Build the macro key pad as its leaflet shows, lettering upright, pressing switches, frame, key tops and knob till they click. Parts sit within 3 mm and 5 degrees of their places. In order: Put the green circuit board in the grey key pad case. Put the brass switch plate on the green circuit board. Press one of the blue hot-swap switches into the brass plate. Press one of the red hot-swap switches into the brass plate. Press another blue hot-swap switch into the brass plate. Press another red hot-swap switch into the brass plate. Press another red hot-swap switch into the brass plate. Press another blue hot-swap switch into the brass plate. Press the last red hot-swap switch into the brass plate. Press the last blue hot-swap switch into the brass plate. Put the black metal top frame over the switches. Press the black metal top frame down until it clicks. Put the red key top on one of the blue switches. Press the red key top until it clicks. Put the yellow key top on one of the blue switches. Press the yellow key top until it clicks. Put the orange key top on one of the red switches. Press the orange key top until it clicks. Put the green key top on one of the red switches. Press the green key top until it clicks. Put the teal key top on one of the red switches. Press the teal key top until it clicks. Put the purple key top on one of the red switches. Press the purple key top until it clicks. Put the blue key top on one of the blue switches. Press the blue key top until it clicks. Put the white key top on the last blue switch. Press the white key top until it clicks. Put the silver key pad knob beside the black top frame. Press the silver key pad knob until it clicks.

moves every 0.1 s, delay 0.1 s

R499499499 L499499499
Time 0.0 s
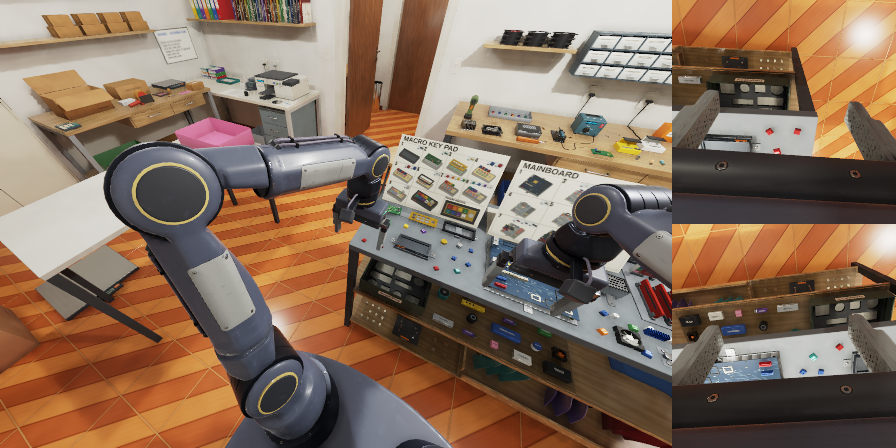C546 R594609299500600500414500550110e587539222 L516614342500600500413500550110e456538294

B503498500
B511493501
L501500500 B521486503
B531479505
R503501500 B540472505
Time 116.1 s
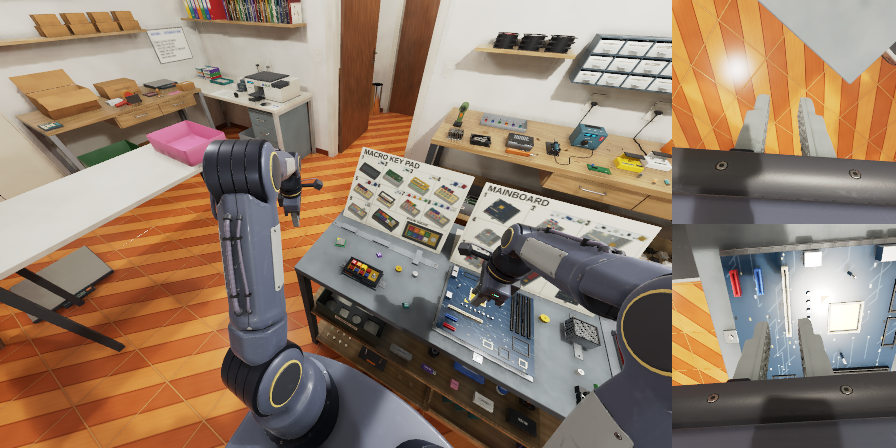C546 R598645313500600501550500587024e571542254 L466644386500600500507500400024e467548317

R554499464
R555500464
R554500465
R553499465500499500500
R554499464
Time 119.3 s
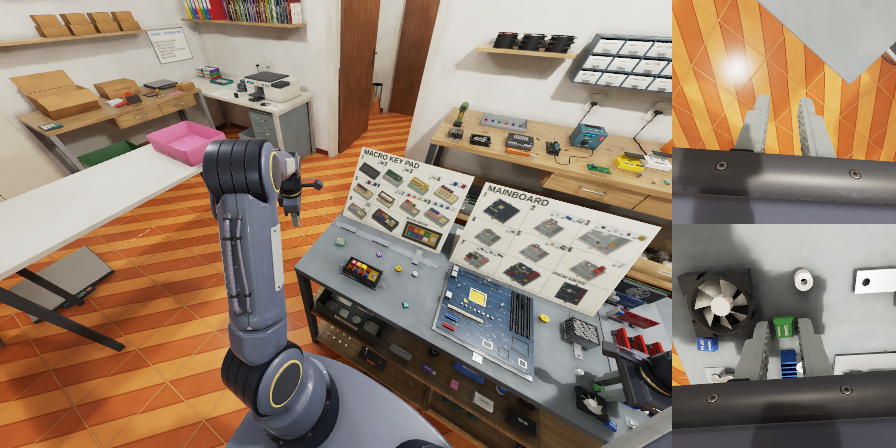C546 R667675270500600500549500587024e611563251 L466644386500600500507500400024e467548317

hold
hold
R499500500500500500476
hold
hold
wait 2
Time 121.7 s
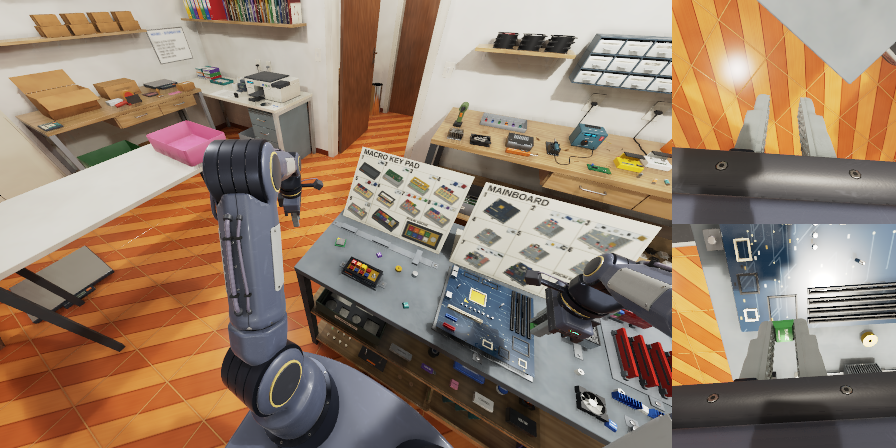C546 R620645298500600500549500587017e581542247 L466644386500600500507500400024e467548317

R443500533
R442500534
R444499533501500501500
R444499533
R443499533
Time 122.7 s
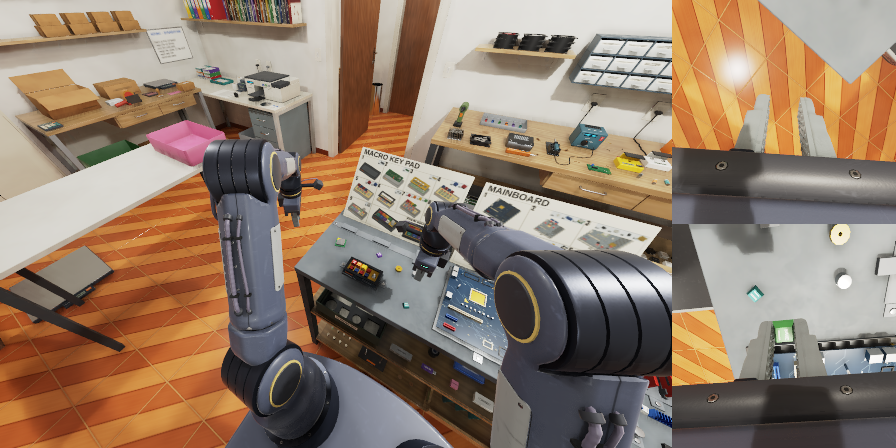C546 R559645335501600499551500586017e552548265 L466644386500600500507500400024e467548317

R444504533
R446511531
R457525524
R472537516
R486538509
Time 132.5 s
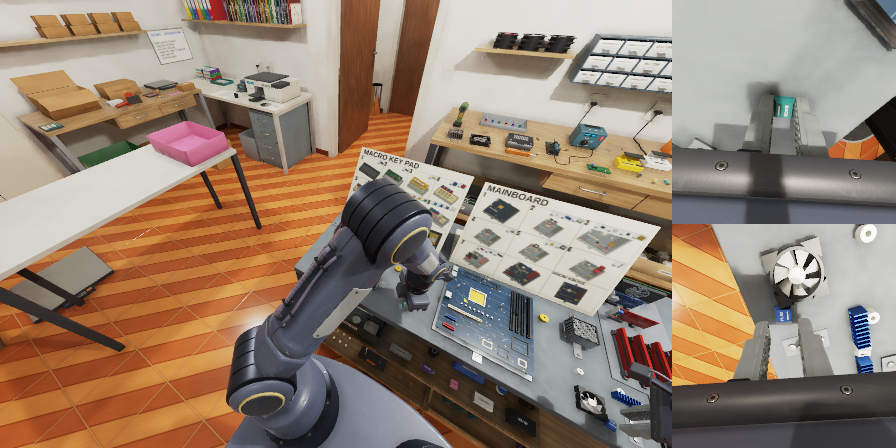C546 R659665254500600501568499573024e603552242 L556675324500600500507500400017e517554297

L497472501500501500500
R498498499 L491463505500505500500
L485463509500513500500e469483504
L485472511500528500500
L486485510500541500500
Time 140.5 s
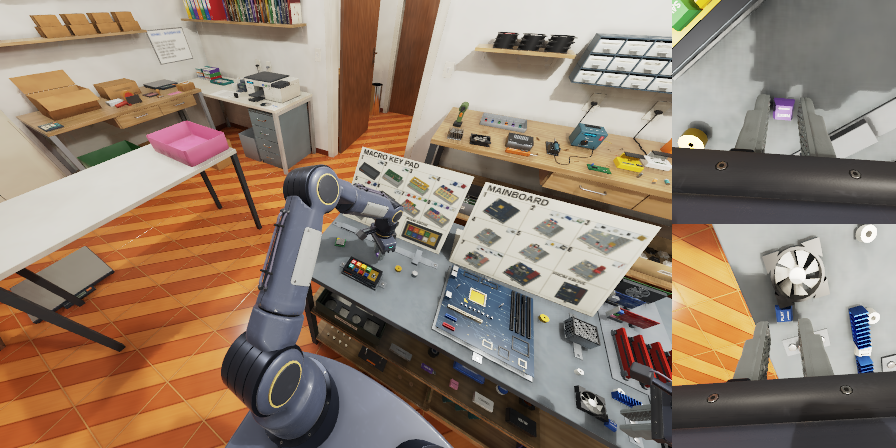C546 R659665254500600500568500573024e603551242 L541675373500600500470500595024e489571336

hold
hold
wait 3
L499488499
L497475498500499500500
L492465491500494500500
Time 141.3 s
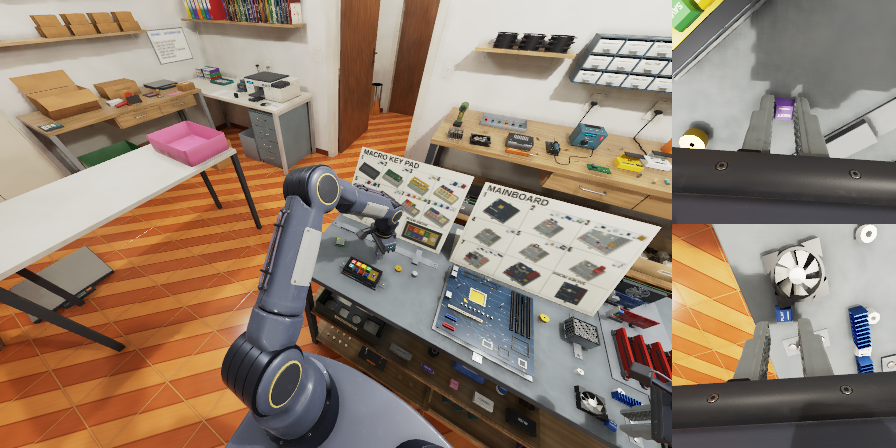C546 R659665254500600500568500573024e603551242 L541674373500600500469500595017e488570336

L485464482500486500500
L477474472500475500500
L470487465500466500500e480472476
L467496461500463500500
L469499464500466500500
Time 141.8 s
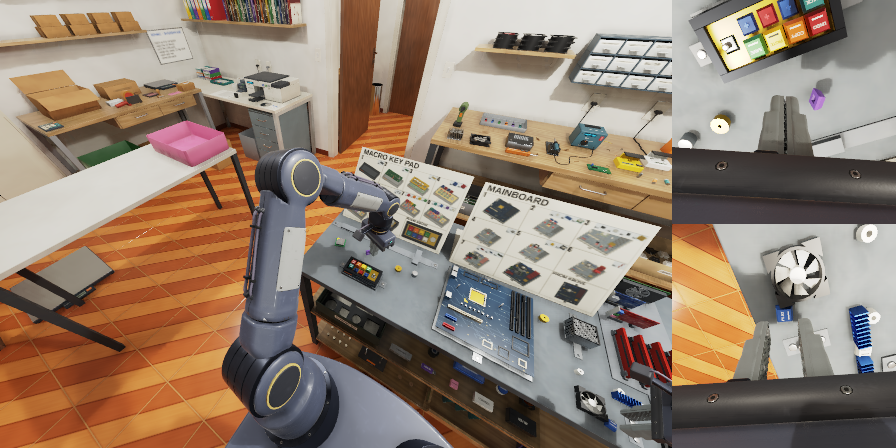C546 R659665254500600500568500573024e603551242 L532660362500600500439500579000e479555325

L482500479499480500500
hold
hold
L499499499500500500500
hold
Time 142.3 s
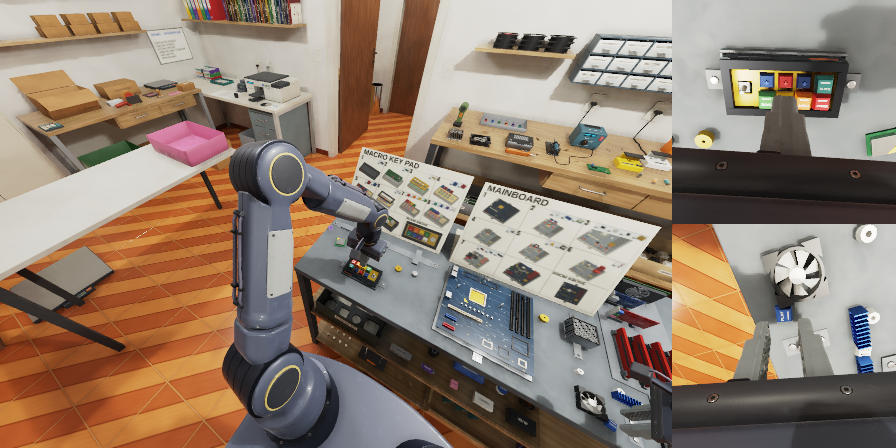C546 R659665254500600500568500573024e603552242 L524660353500600500417500556000e475550319

L497496502500500500532
L494489509
L488486520
L480491532
L475498540
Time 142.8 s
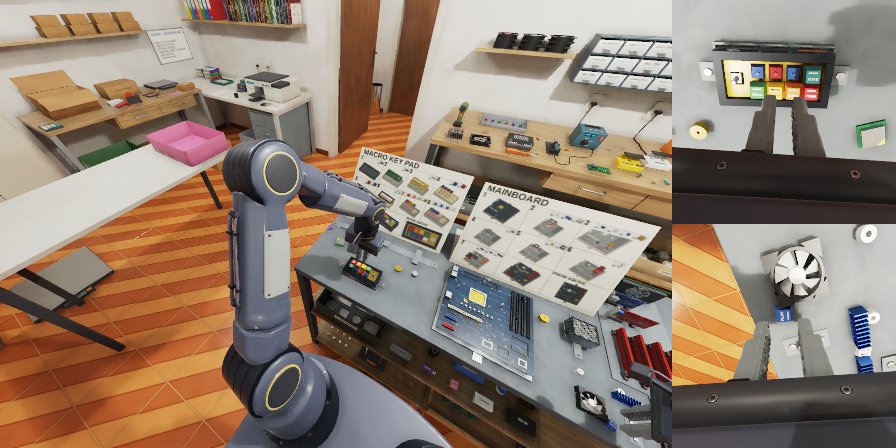C546 R659665254500600500568500573024e603552242 L521656357500600500417500556020e473549318

L473500544
L473500544
L473500544
L473500543
L474499543
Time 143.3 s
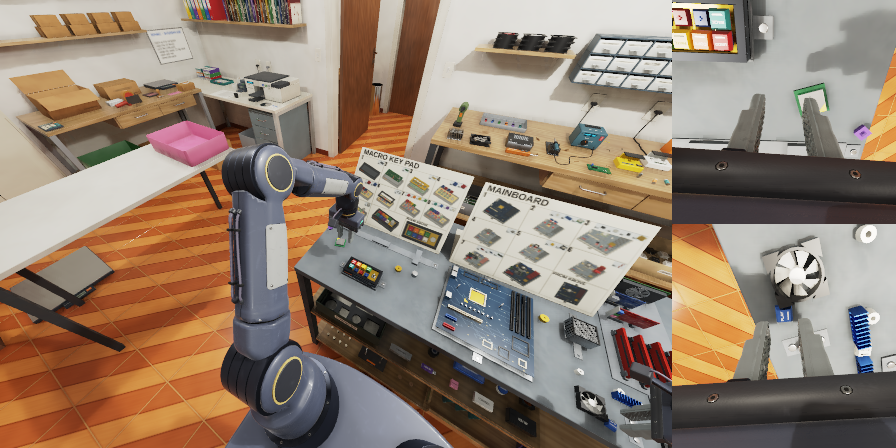C546 R659665254500600500568500573024e603552242 L508656379500600499417500556032e469555326

L473500544
L474501543
L478506535
L487514520
L494516508
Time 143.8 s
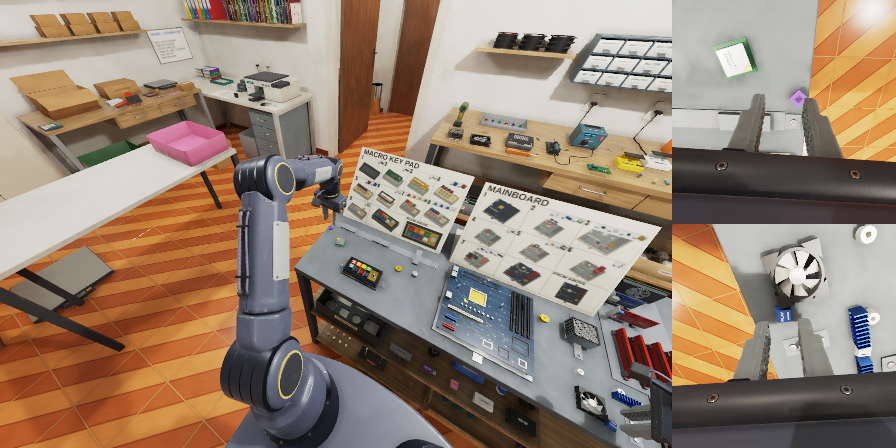C546 R659665254500600500568500573024e603551242 L495657401500600499417501556032e467566336

L498510502
hold
hold
hold
hold
hold
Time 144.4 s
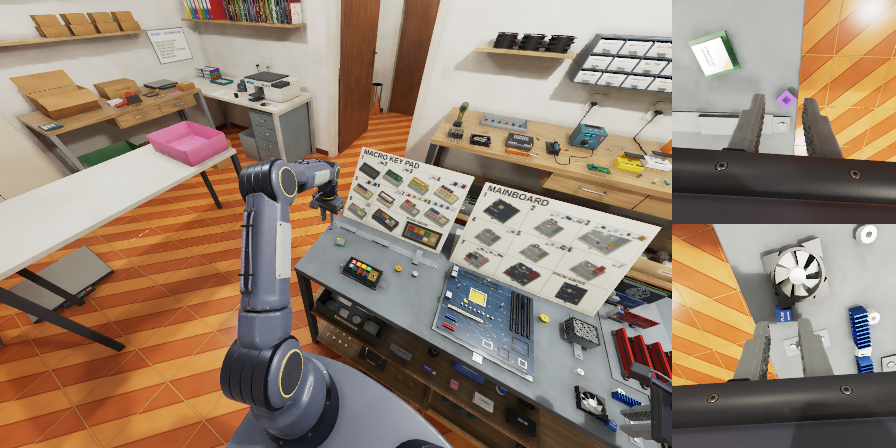C546 R659665254500600500568500573024e603551242 L493661404500600500417500556032e467569338

hold
L500499499
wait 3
L500500501504507495497
L501502503509514489500
L501503505513521483500
L502503506515526479500
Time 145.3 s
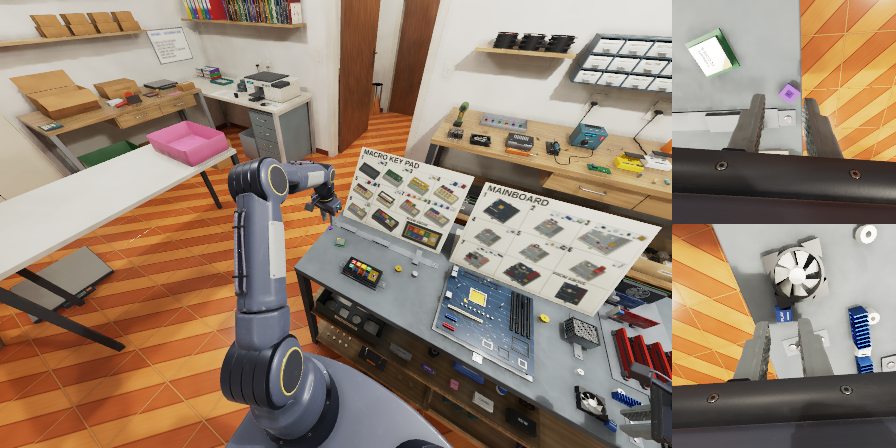C546 R659665254500600500568500573024e603551242 L494662405511599508426503567030e463568337

L502503506516528478500
L503502505516528479500
L502501504514523482500
L501501503510516487500
L501507501505508492500
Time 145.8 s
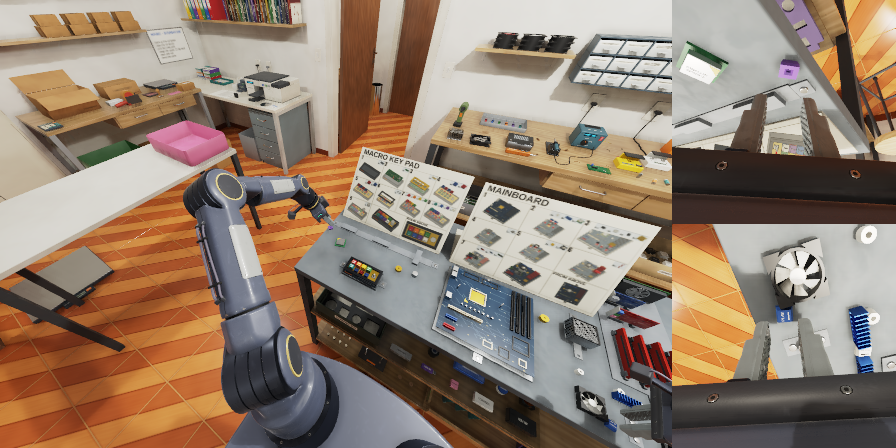C546 R659664254500600500568500573024e604552242 L495664408550585518465501594029e439574335

L501515499
L500518499
L499517499
L500513499
L500509499500500500471
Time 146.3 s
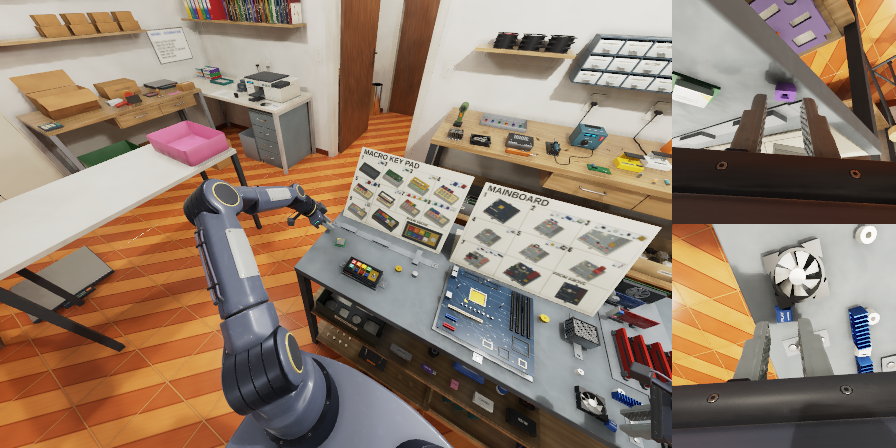C546 R659665254500600500568500573024e604552242 L496672408555582518469500595029e434582337

L500504499
L499501499
hold
hold
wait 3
L500485499
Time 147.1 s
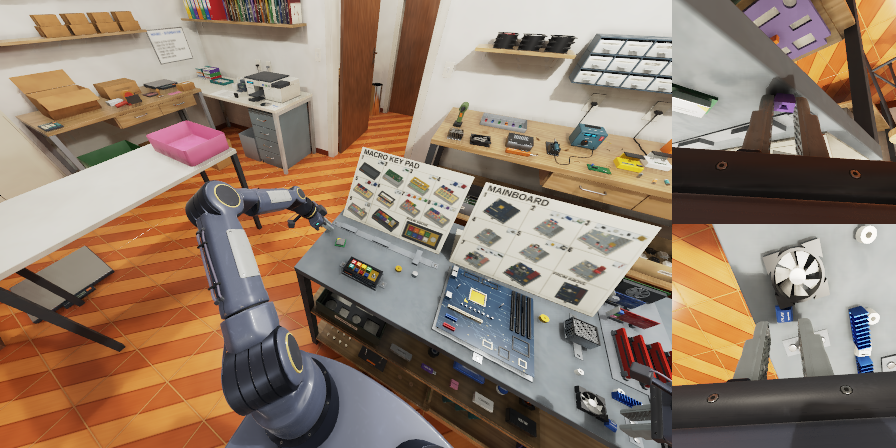C546 R659665254500600500568500573024e603551242 L495674408555582518469500595017e434584338

L500472497499500502500
L499469487494496510500
L496478474488492519500
L493488461482488529500e546462491
L489497452477485536500e552474496
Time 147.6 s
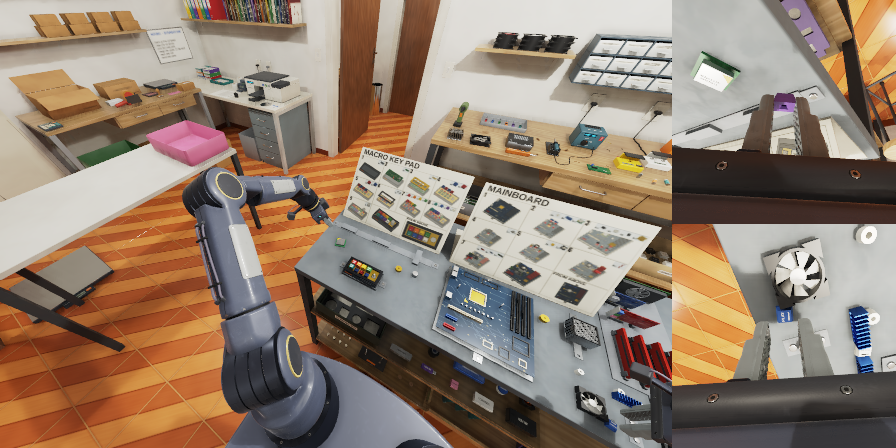C546 R659664254500600500568500573024e604551242 L495663403542590513464504593017e442571334

L487500449476483539500
L487499448475483540500
L489498449476484539500
L491498453478485536500
L494506467485490525500
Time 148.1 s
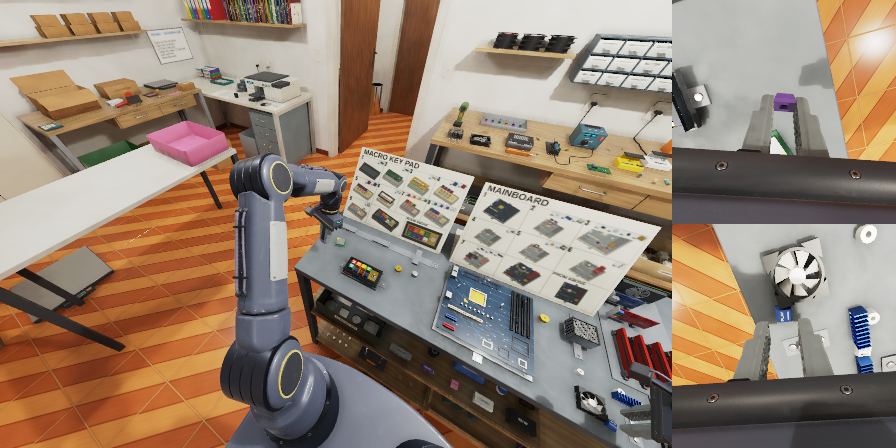C546 R659665254500600500568500573024e603551242 L489662377479594474434506575017e468565335

L496516483492495512500
L497523492496498505500
L499524497
L500518499
L499512499501500499512
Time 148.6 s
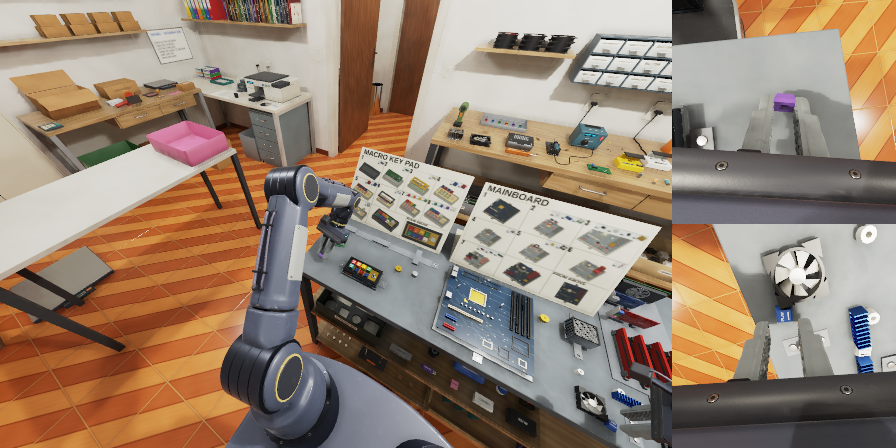C546 R659665254500600500568500573024e603551242 L488670368461581457426500568017e478574341

L499505499
hold
hold
hold
hold
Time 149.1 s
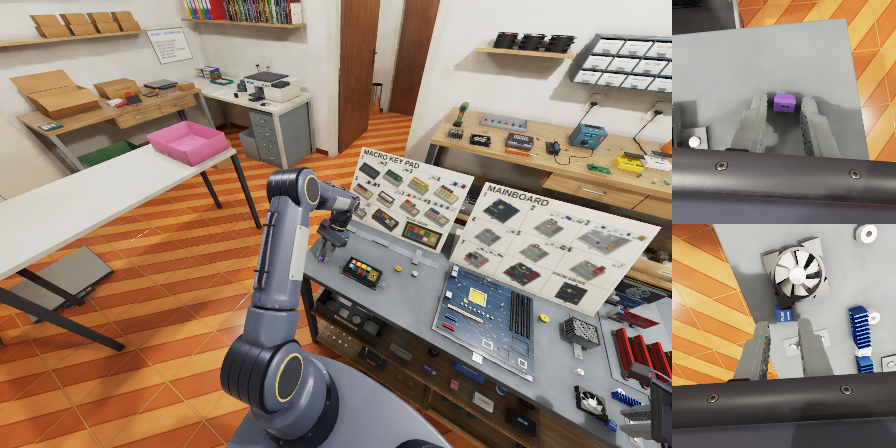C546 R659665254500600500568500573024e603551242 L488674368461582458426500568029e478575341

hold
hold
L501495501506500494500
L502488502511500490500
L501476501509500492500
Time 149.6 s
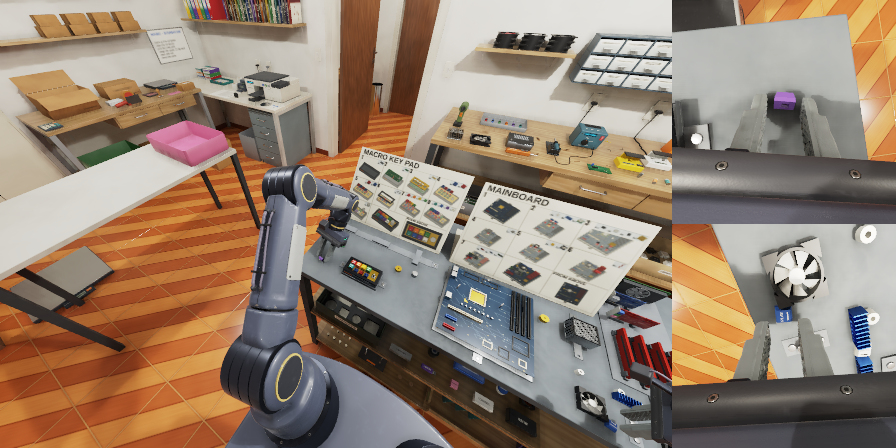C546 R659665254500600500568500573024e603551241 L488672368466586463426500568029e476573340

L500470500505500495503
L498473498511500490500
L496483496519500482500
L495493496522500479500
L497500497519500482500
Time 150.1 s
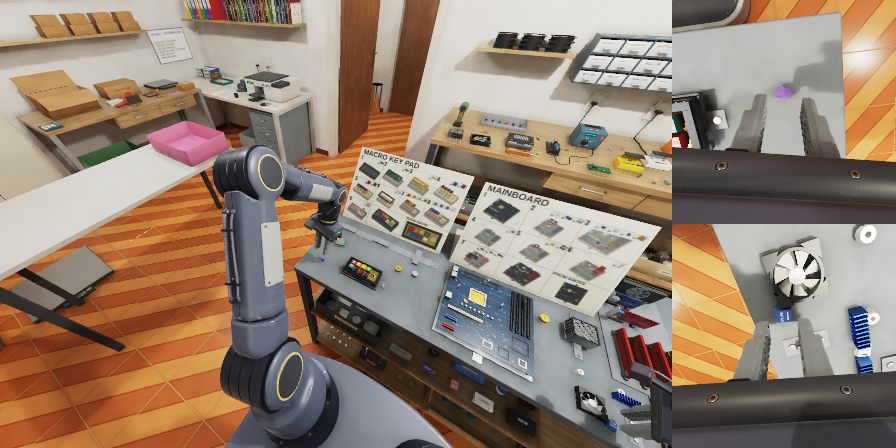C546 R659665254500600500568500573024e603552242 L488661368487598486426500568031e464556327

L499501498512500489500
hold
hold
L500500500
hold
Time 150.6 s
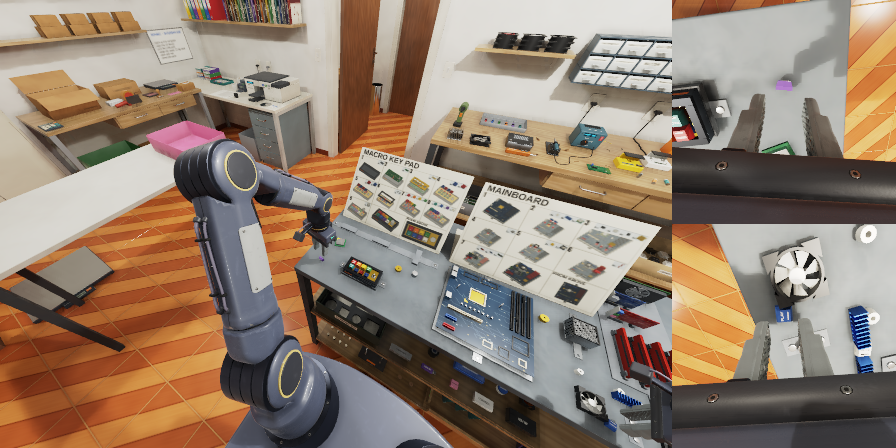C546 R659665254500600500568500573024e603552242 L487661368500600500426500568032e456550318

hold
L499499499507500493497
L500499500514501486500
L500499499520501480500
L501498499524501477500
L500497500522501480500
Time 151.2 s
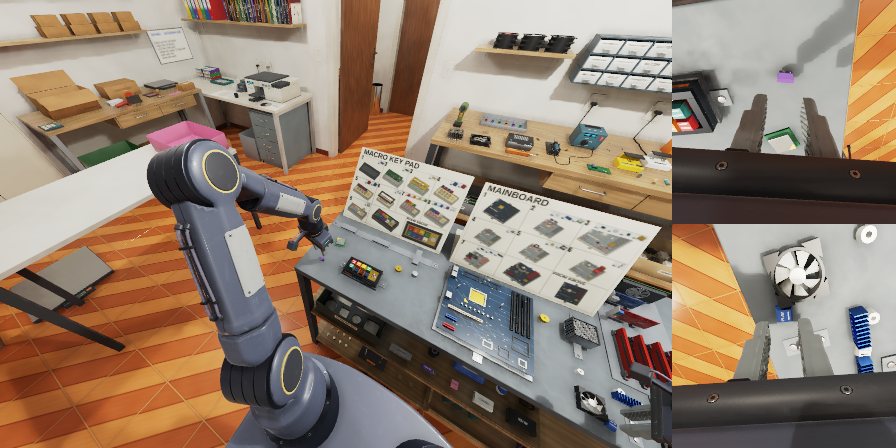C546 R659665254500600500568500573024e603552242 L488661368517597517427501568029e450547312

L498498501516500486500
L499499501511500489500
L500499500510501490500
L500499499511501490500
L499502499509500491500
